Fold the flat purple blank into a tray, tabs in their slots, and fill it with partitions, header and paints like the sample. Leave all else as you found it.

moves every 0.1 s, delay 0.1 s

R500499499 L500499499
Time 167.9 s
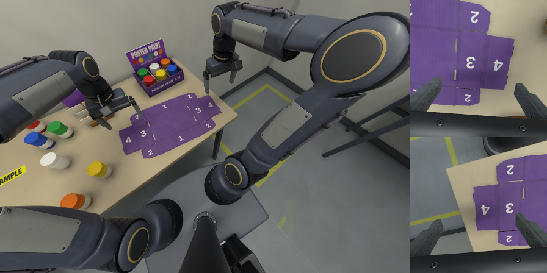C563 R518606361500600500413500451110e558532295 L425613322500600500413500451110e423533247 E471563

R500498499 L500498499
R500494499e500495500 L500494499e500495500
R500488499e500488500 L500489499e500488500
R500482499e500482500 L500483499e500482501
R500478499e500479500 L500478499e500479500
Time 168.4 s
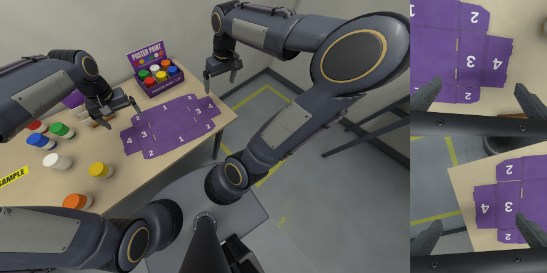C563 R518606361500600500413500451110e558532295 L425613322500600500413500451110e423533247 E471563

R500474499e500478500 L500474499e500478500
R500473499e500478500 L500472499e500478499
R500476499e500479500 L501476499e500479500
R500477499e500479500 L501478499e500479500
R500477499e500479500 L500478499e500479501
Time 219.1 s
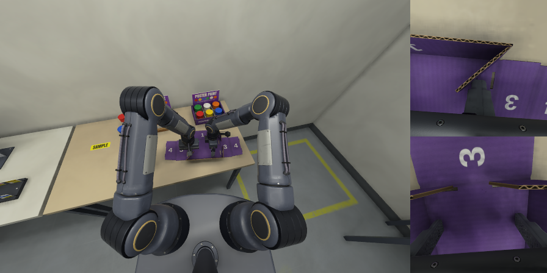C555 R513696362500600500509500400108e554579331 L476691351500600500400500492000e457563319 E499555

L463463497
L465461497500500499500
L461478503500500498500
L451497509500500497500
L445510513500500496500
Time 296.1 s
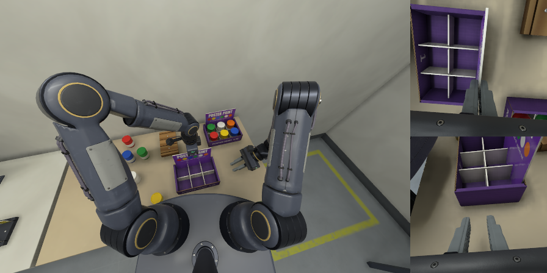C555 R538675318427566482475500597024e561561319 L486656331500600500477500597002e439543296 E499555

L501484493
hold
hold
hold
hold
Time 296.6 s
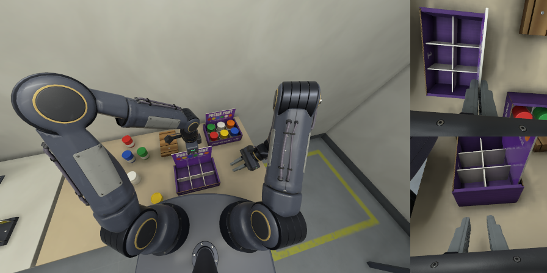C555 R538675319427566482475500597024e561561319 L487651329500600500477501597002e438542294 E499555

hold
L500492499
L500484498
L500478497
L499479497
hold
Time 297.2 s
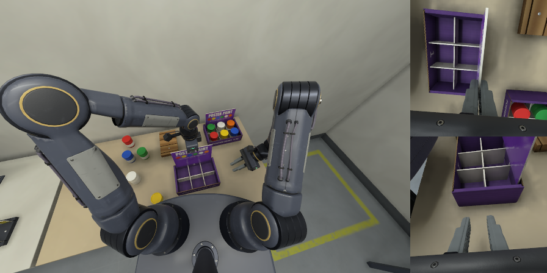C555 R538675318427566482475500597024e561561319 L487645329500600500477500597002e436540289 E499555

L499499501
L499505503
L499504503
L499502502
L499502501
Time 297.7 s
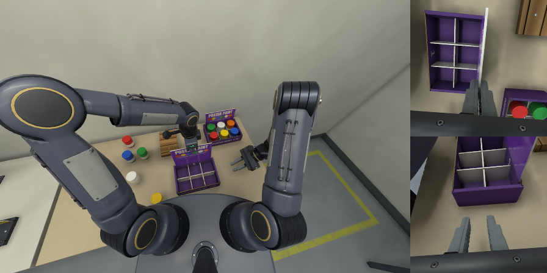C555 R538675319427566482475500597024e561561319 L486644330500600499477501597002e436540290 E499555

L499504501
L499506500
L500513499
L500520498
L500523498e504509516
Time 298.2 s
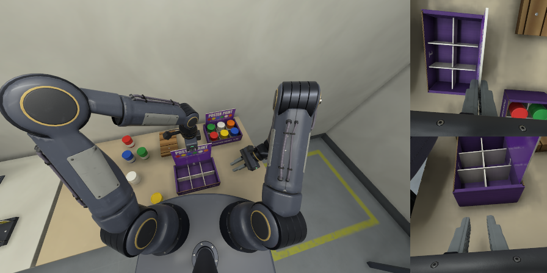C555 R538675319427566482475500597024e561561319 L486649330500600499477501597002e438542294 E499555

L500522498
L500519498
L500515498
L500508499
hold
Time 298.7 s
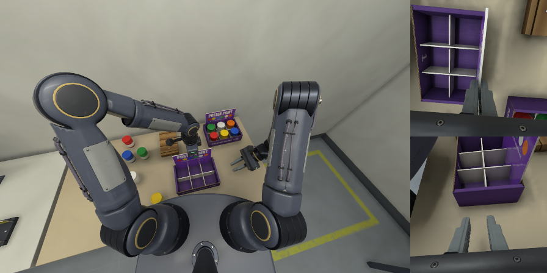C555 R538675318427566482475500597024e561561319 L486659330500600499477501597002e440545299 E499555

hold
hold
L500499499500500500522
hold
hold
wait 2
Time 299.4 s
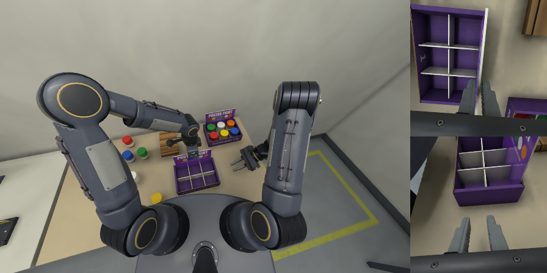C555 R538675318427566482475500597024e561561319 L486659330500600500477500597022e440545299 E499555

hold
L499492498
L499479498
L499468498
L499465499
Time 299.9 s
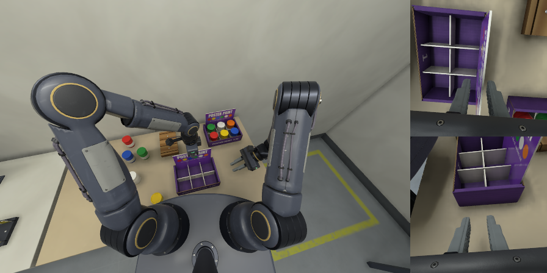C555 R538675318427566482475500597024e561561319 L486654330500600500477500597024e437542294 E499555

L500473499
L500486499
hold
hold
hold
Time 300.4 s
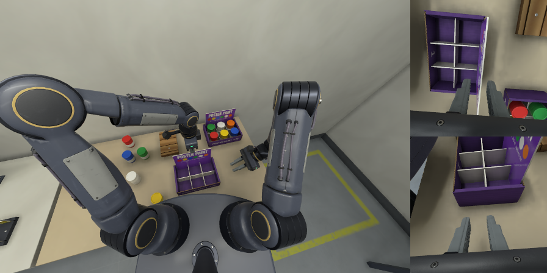C555 R538675319427566482475500597024e561561319 L486645330500600500477501597024e436541291 E499555

hold
hold
L499500499
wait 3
B497501500
B487505500
B473510500
B458516501
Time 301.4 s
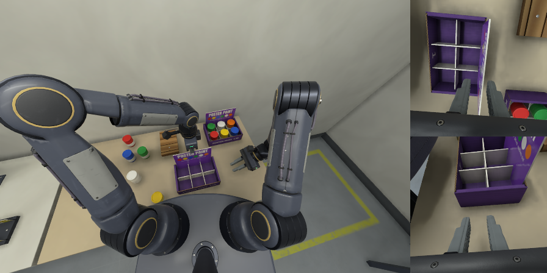C556 R538675317427566481475500597024e561561317 L486645329500600499477501597024e435540289 E499555

B449520501
B443522501
B443521501
B447520501
B455517501
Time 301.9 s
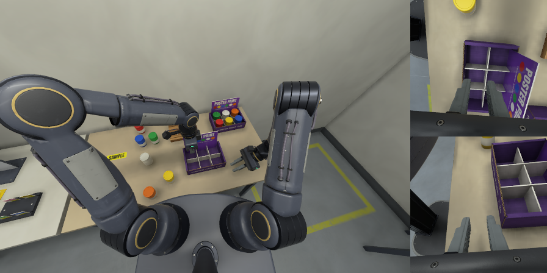C555 R539675319427566482475500597024e561561320 L486644330500600500477500597024e436541292 E499555

B464514501
B478508501
hold
hold
hold
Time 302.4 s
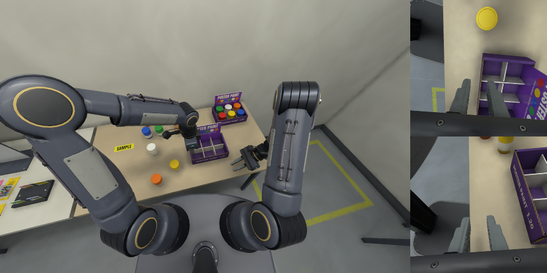C555 R538675319427566482476500597024e561561319 L486645330500600499477501597024e435541290 E499555

hold
hold
hold
hold
hold
L491503507501496499540
